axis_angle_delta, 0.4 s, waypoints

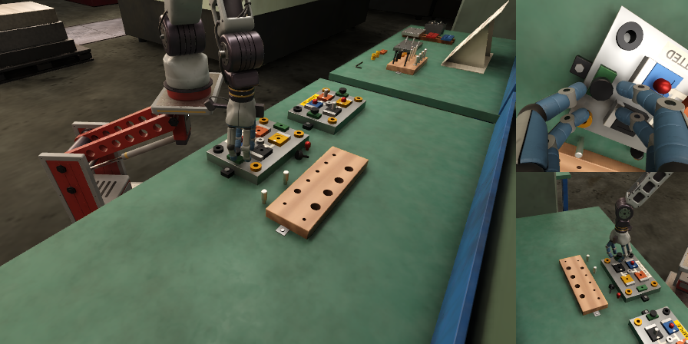R 503 -407 61, 0 1 -100, 11 99 1, 35, tips 18 -26 147, 18 25 146, -18 25 146, -18 -25 146. Base. Camera 553 -1070 503, -1 79 -61, 100 3 2

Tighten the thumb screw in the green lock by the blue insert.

position: 0.0 0.7 0.0; rotation: 0.00 0.00 1.00 22.5; thumb: 0.0 0.0 0.0; index: 0.0 0.1 0.0; middle: 0.0 0.0 0.0; ring: 0.0 0.0 0.0
base: 0.0 0.0 0.0
